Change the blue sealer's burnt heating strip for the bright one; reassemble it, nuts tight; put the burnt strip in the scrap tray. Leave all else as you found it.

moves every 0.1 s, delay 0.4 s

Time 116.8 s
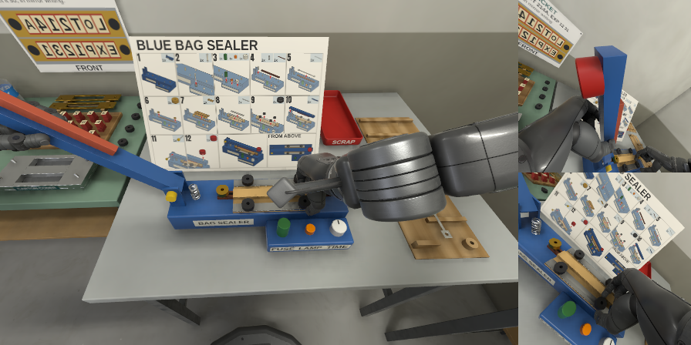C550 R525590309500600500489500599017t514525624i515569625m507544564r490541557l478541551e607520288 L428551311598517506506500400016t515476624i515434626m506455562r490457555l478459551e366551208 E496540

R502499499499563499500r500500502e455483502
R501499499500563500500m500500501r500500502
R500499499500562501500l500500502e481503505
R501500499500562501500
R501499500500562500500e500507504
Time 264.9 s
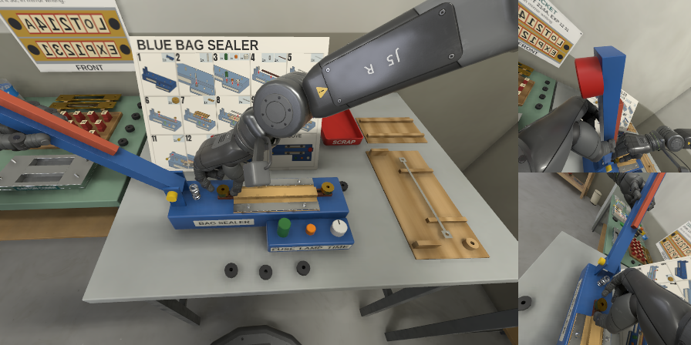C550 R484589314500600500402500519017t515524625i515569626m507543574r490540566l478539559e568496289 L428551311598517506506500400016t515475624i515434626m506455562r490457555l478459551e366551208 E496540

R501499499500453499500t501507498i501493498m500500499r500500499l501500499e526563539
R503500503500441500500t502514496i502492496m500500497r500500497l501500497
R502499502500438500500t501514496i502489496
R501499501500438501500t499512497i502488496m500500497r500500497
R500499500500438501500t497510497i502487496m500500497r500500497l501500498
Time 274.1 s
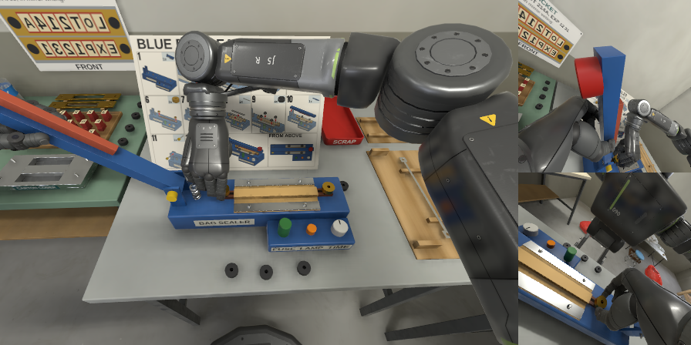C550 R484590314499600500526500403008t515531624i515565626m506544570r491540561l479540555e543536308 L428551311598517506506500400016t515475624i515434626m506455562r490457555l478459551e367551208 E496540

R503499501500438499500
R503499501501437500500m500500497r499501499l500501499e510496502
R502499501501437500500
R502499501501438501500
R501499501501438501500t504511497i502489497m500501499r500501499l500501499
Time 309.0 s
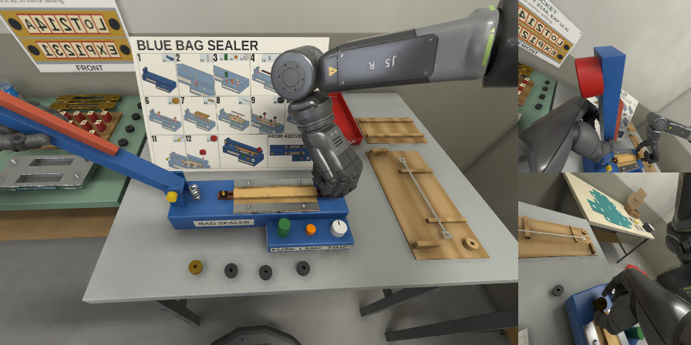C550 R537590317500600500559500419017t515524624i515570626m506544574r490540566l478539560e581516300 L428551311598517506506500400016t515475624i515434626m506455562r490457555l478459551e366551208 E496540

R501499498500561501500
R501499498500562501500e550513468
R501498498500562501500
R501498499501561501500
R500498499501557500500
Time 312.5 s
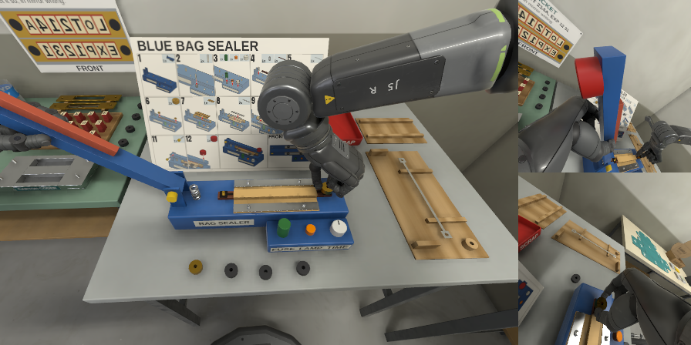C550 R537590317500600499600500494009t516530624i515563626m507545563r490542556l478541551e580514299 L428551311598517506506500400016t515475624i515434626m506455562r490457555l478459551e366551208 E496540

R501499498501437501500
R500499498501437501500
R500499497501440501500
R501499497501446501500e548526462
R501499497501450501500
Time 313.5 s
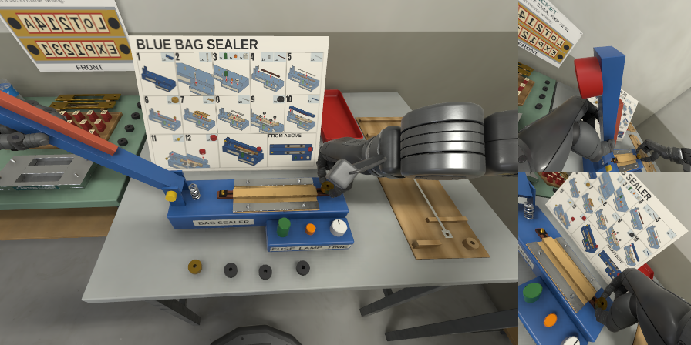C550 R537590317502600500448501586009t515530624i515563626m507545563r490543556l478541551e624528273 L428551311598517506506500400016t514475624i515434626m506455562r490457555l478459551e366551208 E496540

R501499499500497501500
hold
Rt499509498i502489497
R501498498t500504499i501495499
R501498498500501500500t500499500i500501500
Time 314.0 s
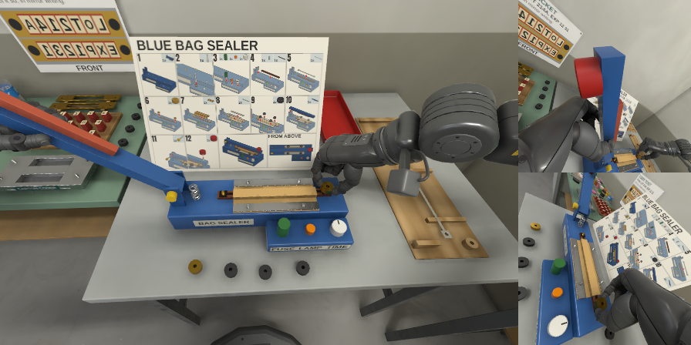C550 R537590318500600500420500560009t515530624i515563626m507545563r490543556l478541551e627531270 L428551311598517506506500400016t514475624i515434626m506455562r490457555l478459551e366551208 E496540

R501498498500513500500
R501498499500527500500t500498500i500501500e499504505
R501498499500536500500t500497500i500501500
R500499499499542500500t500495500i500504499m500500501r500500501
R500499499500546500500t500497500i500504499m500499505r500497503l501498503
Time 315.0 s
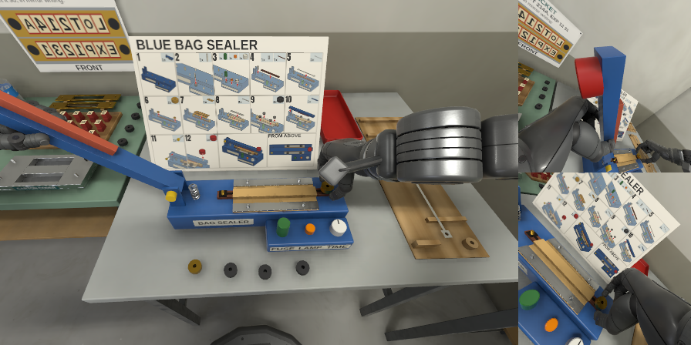C550 R537589317500600500489500599018t515525624i515570625m507544567r490540559l479540554e617526281 L428551311598517506506500400016t514475624i515434626m506455562r490457555l478459551e366551208 E496540

R501500498499564500500m500500502r500500502e446478518
R502499498500563500500r500500502l500500502e455480510
R502499498499563500500r500500502e462483505
R501499499499563500500r500500502
R501499500500563500500l501500501e485502506
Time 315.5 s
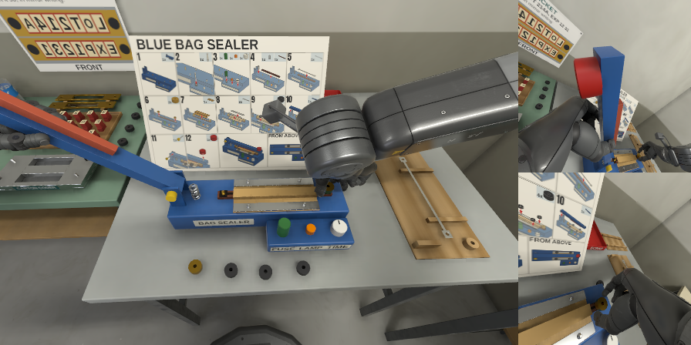C550 R537589317500600500577500564018t515524624i515570625m507543573r490540563l478539557e594517295 L428551311598517506506500400016t514475624i515434626m506455562r490457555l478459551e366551208 E496540

R501500500500562500500r500500501
R501499499500562501500
R502500498500562501500
R502499499499562500500
R501499499499561500500
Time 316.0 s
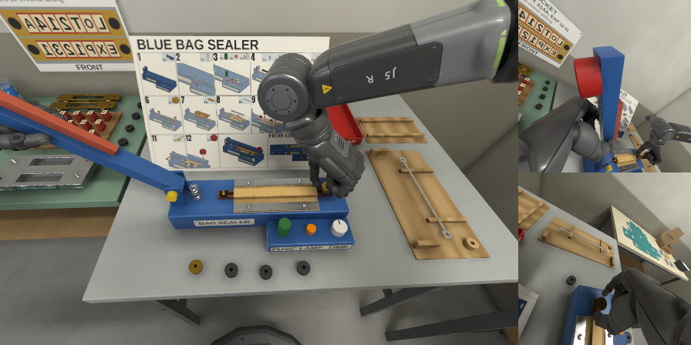C550 R537589317500600500590500457018t515524624i515570625m506544574r490540565l479539559e578512298 L428551311598517506506500400016t514475624i515434626m506455562r490457555l478459551e367551208 E496540

R501499499500561501500e543516488
R501499499501561501500
R502499499500563501500e552516475
R501498498500562500500
R501499498500562501500e549511463
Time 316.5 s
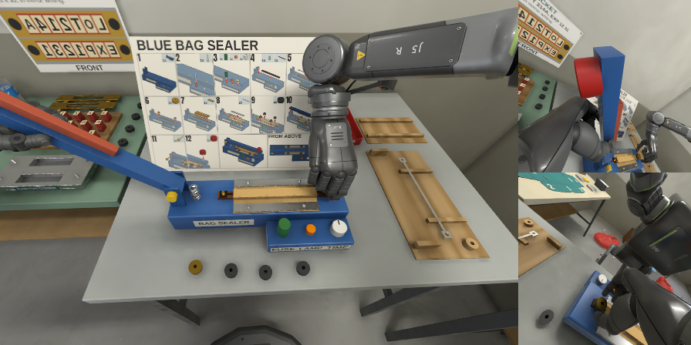C550 R537589317500600500491500400018t515524624i515570625m506544574r490540566l479539559e592518297 L428551311598517506506500400016t514475624i515434626m506455562r490457555l478459551e366551208 E496540

R501499499501561501500
R501499499500559501500 Lt504485497
R500498498500554501500
R499498498500536501500
R499498498501515501500
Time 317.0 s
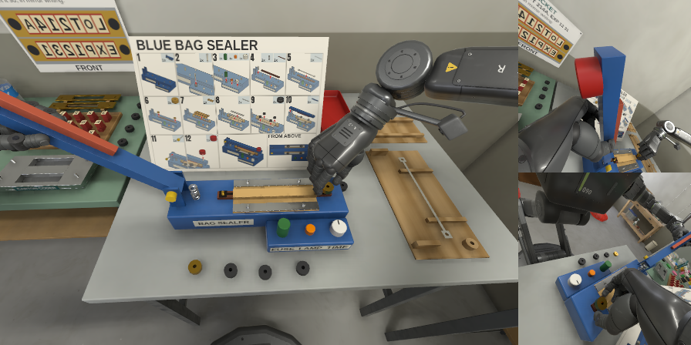C550 R537590317500600500406500466018t515524624i515570625m506544574r490540566l479539559e616523281 L428551311598517506506500400016t514475624i515434626m506455562r490457555l478459551e366551208 E496540

hold
R501499500500500500500
hold
Ri500499500
R501500499t500504500i500496500
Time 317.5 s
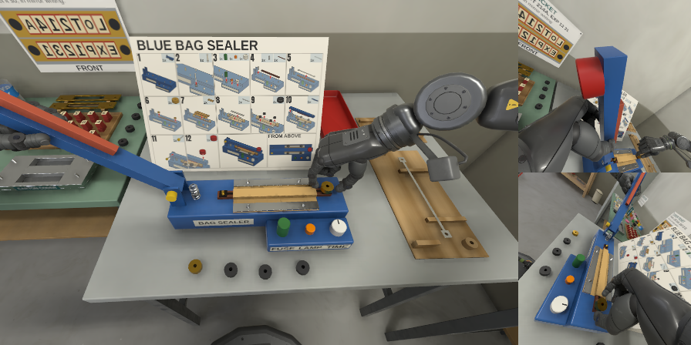C550 R536589317500600500402500518018t515524624i515570625m506544574r490540566l479539559e620518272 L428551311598517506506500400016t515475624i515434626m506455562r490457555l478459551e366551209 E496540

hold
Ri500496500e502505501
R501500499500499500500t500503500i500495500
R501500500500484500500t500498500
R501500500500465499500i500495500
R501500500500452499500t500502500i500496499
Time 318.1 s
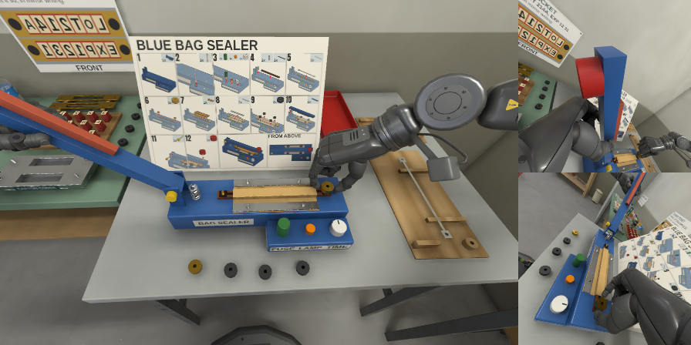C550 R536590317500600500402500518013t515527624i515567625m506544574r490540566l479539559e621519271 L428551311598517506506500400016t515475624i515434626m506455562r490457555l478459551e366551208 E496540

R501500499500444500500t501508499i501493498m500500498r500500498l500500498
R501499499500439500500t501512497i502489496m500500497r500500497
R502499498500438500500m500500497l501500497
R502499498500437500500t501510498i502488497m500500497r500500497e456501535
R502499498500437500500m500500497r500500497l501501498e455495529
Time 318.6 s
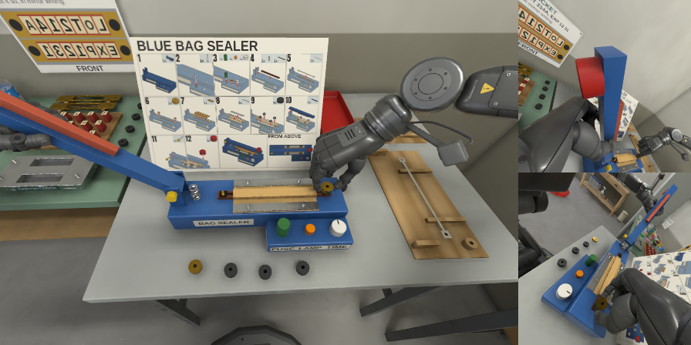C550 R536590318501600500403501477013t515526624i515564626m506544574r490540566l479539559e618525279 L428551312598517506506500400016t515475624i515434626m506455562r490457555l478459551e366551208 E496540

R502499499500438500500t501508498i501490497m500500497l500500498
R502499499500439499500t501505499i501494498m500500497r500500497l500500498e462494518
R502500499501438499500t500504499i500495498m500500497l500500498e466490512
R501499499501438500500i501495499r500501498e468478504
R501499499500438500500l500501500e471467496 Lt502485496
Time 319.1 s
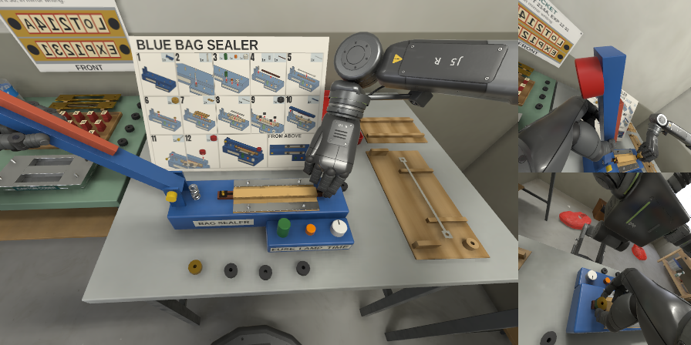C550 R536590317500600500478500402009t515529624i515563625m506544570r490540562l479540556e598526296 L428551311598517506506500400016t515475624i515434626m506455562r490457555l478459551e366551208 E496540

R501499499500438499500r499502500
R501499499500438499500e494484494
R501500500500438500500i501494498m500500501
R501499500500438500500t501506499i501492498
R501499499500438500500t501507499i501491498m500500499r500500499l500500499e525496488
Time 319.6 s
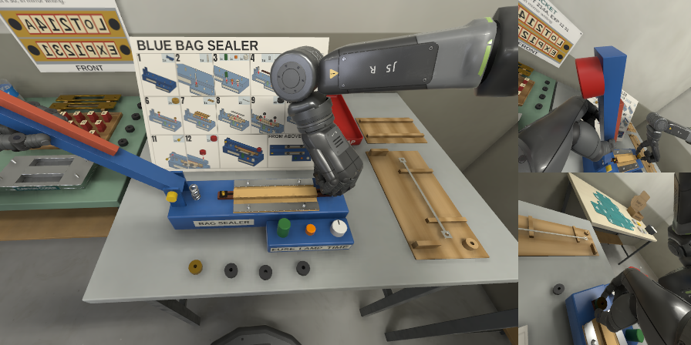C550 R537590317499600500578501438010t515529624i515564625m506544566r490541559l479540553e581518301 L428551311598517506506500400016t515475624i515434626m506455562r490457555l478459551e366551208 E496540

R500499499500438500500t501508498i501491498m500501498r500501498l500500498
R500499499500438500500t501509497i502489497l500501498
R500499499501438501500t500510497i502488496m500501498r500501498
R501499499501438501500
R500499499501440500500l500500499
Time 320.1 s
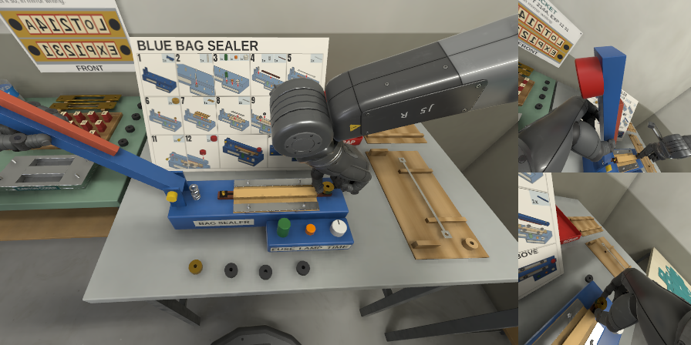C550 R537590317500600500590500543010t516529624i515564625m507544566r490542559l478541554e586513296 L428551311598517506506500400016t515475624i515434626m506455562r490457555l478459551e366551208 E496540

R500499499501445500500t501509498i502488497m500500499e548526463
R500499498501450500500
R501499498500454500500
R501499499500458500500
R500499499500460501500e511511487
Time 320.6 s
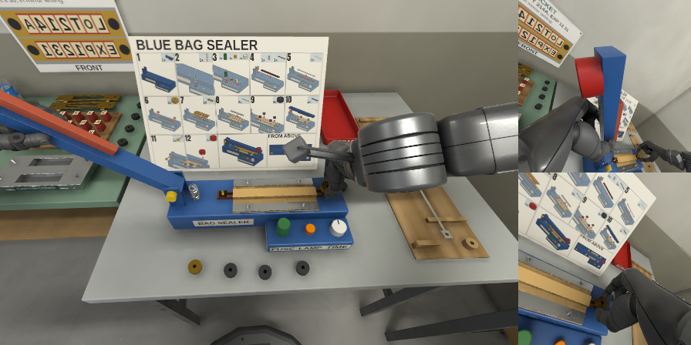C550 R536590317500600500492500600009t515530624i515564625m507545563r490543556l478542551e617524279 L428551311598517506506500400016t515475624i515434626m506455562r490457555l478459551e366551208 E496540

R500499499500470501500
R500499499500485501500
Rt502506499i501492498
Rt502508498i501491497
Rt502509498i501490497
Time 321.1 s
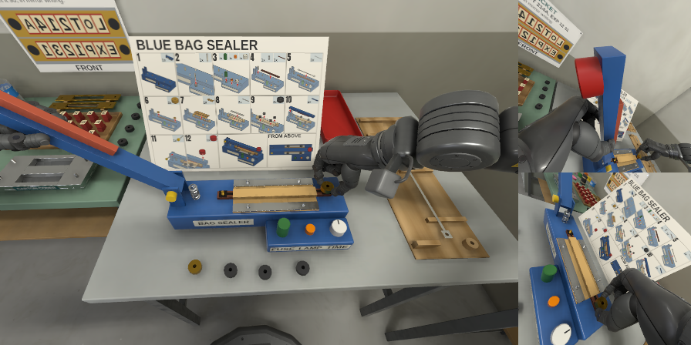C550 R536589317500600500424500566010t514530624i515564626m507545563r490543556l478542551e627531270 L428551311598517506506500400016t515475624i515434626m506455562r490457555l478459551e366551208 E496540

R501499499t501505499i501495499
R501498499t500501500i500500501
R501498498500508499500t500499500i500501500
R501498498500523499500t500498500i500501500
R500499499500535500500t500497500i500502499e494499510
R500499500500541500500t500497500
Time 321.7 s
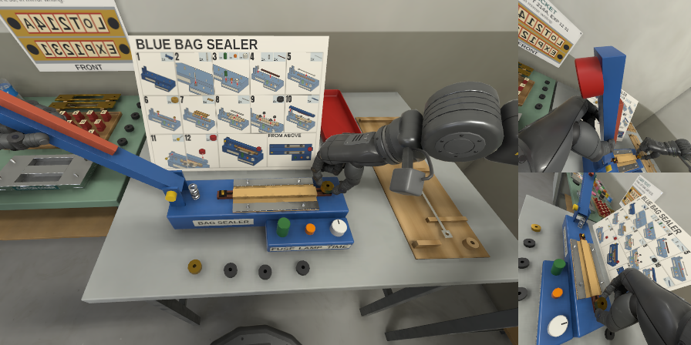C550 R536589317499600500420500560011t514529624i515565626m507545563r490543556l478542551e627532269 L428551311598517506506500400016t515475624i515434626m506455562r490457555l478459551e366551208 E496540

R501499500500545500500t500497500i500504500
R501499500500548500500i500503500
R500499499500554501500m500500501
R500500500500559500500m500499505r500498504l500499501e445475542
R500500500499563500500t501499500m500499506r500499504l501498505
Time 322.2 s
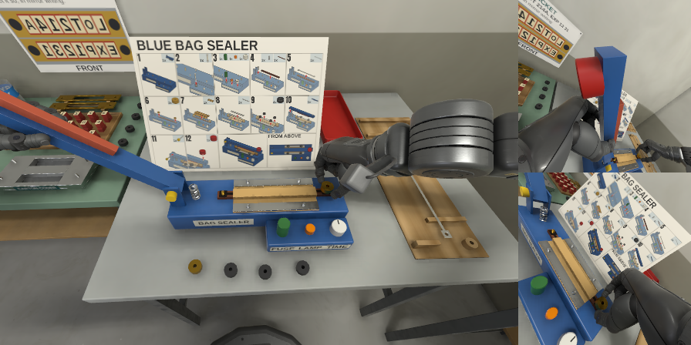C550 R537589317500600500467500594016t514525624i515568625m507545563r490543556l478542551e622529276 L428551311598517506506500400016t515475624i515434626m506455562r490457555l478459551e366551208 E496540

R501499499499564499500m500500506r500497504l501499504e440478531
R501499498499563499500m500499506r500499505l500500504e444476520
R501499499499562499500m500499505r500499505l501499504e448475511
R501499499499563500500l501499504e459481506
R502499499500563500500m500500502r500500502e472493506
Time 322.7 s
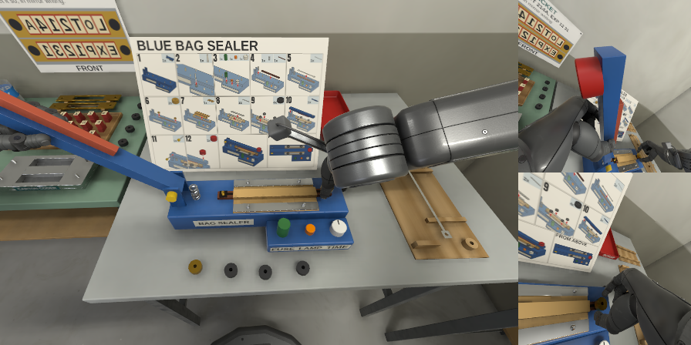C550 R537589317499600500565501576018t515524624i515570625m507544568r490541560l478540555e596518294 L428551312598517506506500400016t515475624i515434626m506455562r490457555l478459551e366551208 E496540

R502499499500563500500r500500501
R501499499500562500500e494509507
R501500499500562501500
R501499499500563501500
R502499499500562501500
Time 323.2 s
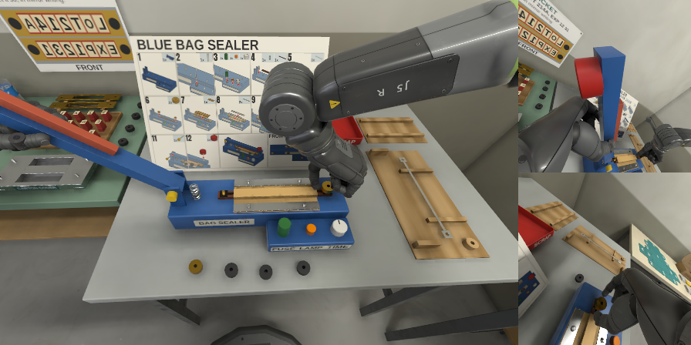C550 R537589317500600500599500485018t515524624i515570626m507543574r490540565l479539559e580511298 L428551311598517506506500400016t515475624i515434626m506455562r490457555l478459551e367551208 E496540

R502499499500561500500
R501500499500562500500e536510489
R501499499500562501500e544515485
R501499499500562501500
R501498499500562501500e551512470
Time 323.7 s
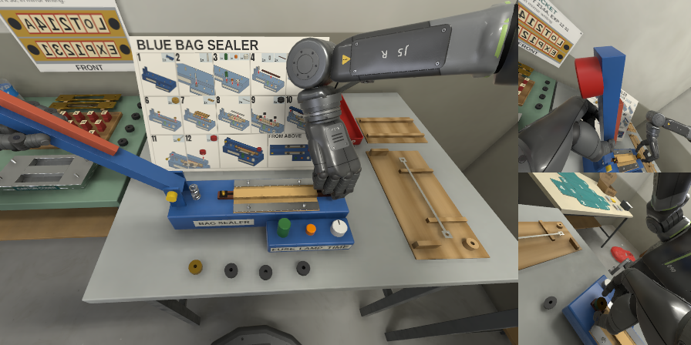C550 R537589317500600501519500402018t515524624i515570626m507543574r490540566l479539559e586516298 L428551311598517506506500400016t515475624i515434626m506455562r490457555l478459551e366551208 E496540

R501498498500563501500e551514465
R501499498500561501500
R501499498501559501500
R500498499501556501500
R499498498500542501500
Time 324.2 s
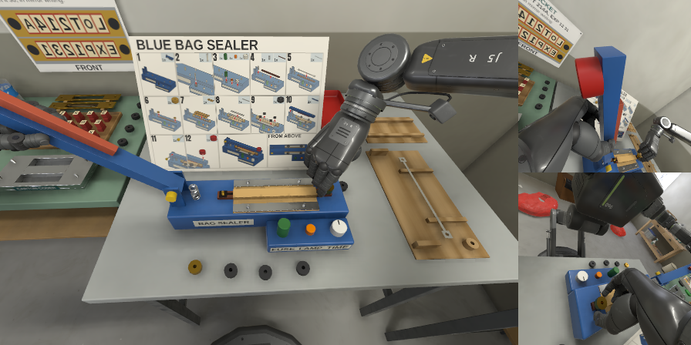C550 R537589317501600500427500432018t515524624i515570626m507543574r490540566l479539559e605521289 L428551311598517506506500400016t515475624i515434626m506455562r490457555l478459551e366551208 E496540

R499498498500521501500
hold
R501500500500501500500
hold
hold
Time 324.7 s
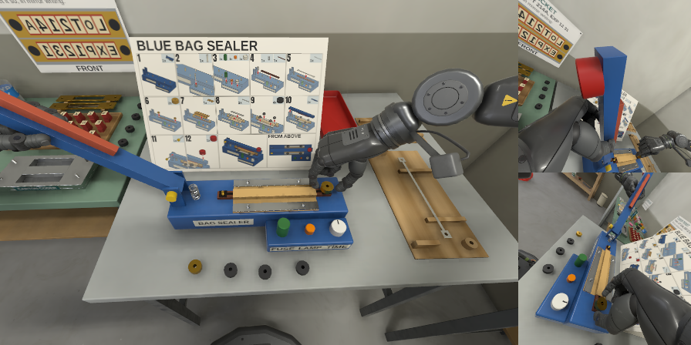C550 R536589317500600500402500517018t515524624i515570626m507543574r490540566l479539559e620518272 L428551312598517506506500400016t515475624i515434626m506455562r490457555l478459551e366551209 E496540

Rt500504500i500495500e502504500
R501500499
Rt500504500i500494500e503507501
R501499500500497500500t500504500i500494500
R501499500500480500500t500504500i501494500
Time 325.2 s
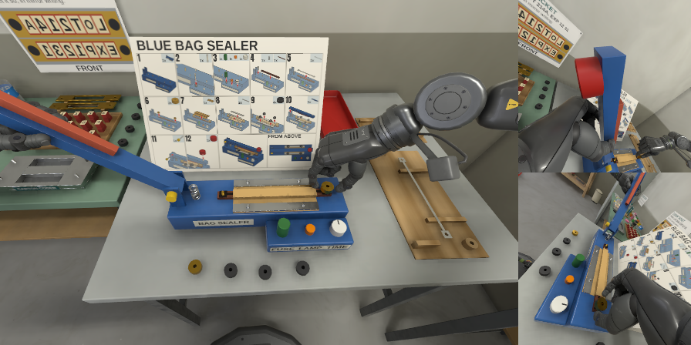C550 R536589317500600500402500518017t515524624i515569626m507543574r490540566l479539559e620518271 L428551311598517506506500400016t515475624i515434626m506455562r490457555l478459551e366551208 E496540

R501500500501462499500t500499500i500498499
R501500499500450500500t500503499i501494498
R501500499500443500500t500507498i501489497m500500497r500500498l500500498
R501499499500439500500t500509498i502488497r500500497
R501499499500438500500m500500497l501500497
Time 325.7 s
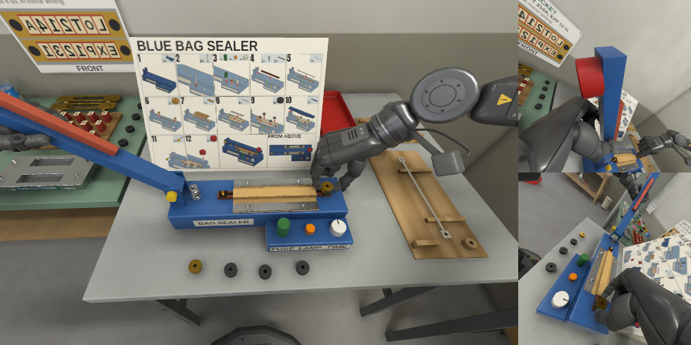C550 R536589318500600500400500500010t515529625i515564626m507543574r490540566l479539559e621522274 L428551312598517506506500400016t515475624i515434626m506455562r490457555l478459551e366551209 E496540

R502499499500438500500t500510497i502488496m500500497r500500497e457500533
R502499499500437499500m500500497r500500497l501501498e455493528
R502499499501437499500m500500497l500500498
R501499499501437499500m500500497r500500497l500500498e461494516
R501499499501438500500e465486510
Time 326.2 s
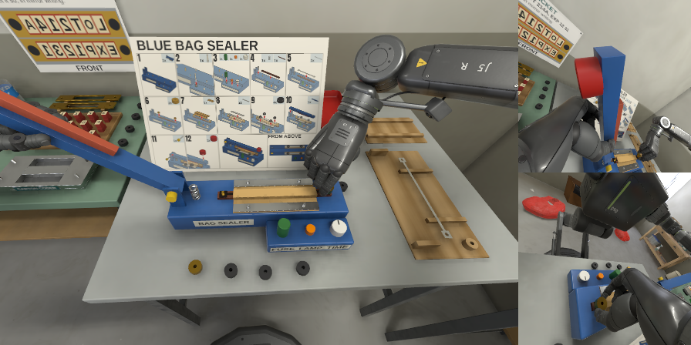C550 R536590317499600500450500413009t516529624i515563626m507543571r490540563l479539557e606528291 L428551311598517506506500400016t515475624i515434626m506455562r490457555l478459551e366551208 E496540

R501499500500438500500m500500497r500501497l500501498e468476503
R501499500500438499500e473469496
R501499499501437499500m500500497l500501498
R501499499501437500500
R501499500501438501500m500501498r500501499l500501499
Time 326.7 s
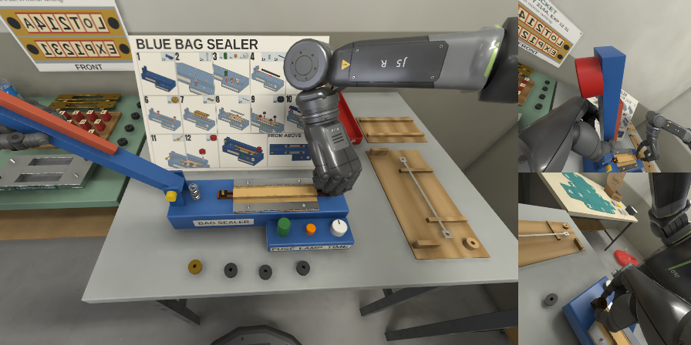C550 R536589317499600500565500424009t516529624i515563625m507544566r490540559l479540553e583521301 L428551311598517506506500400016t515475624i515434626m506455562r490457555l478459551e366551208 E496540

R501499499501437501500
R501499499501437500500e527496487
R501499499501437500500r499501499
R500499499500438500500e544503478
R500499498500438500500
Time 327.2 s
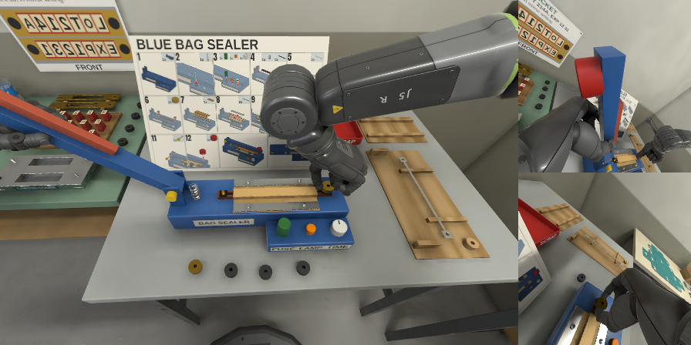C550 R537589317500600500597500526009t515530624i515563625m507544563r490541557l478541551e584515298 L428551311598517506506500400016t515475624i515434626m506455562r490457555l478459551e366551208 E496540

R500499498500438500500e559517465
R501499498500441501500
R501499498501445501500
R501499498501450501500e538524465
R501499498500455500500
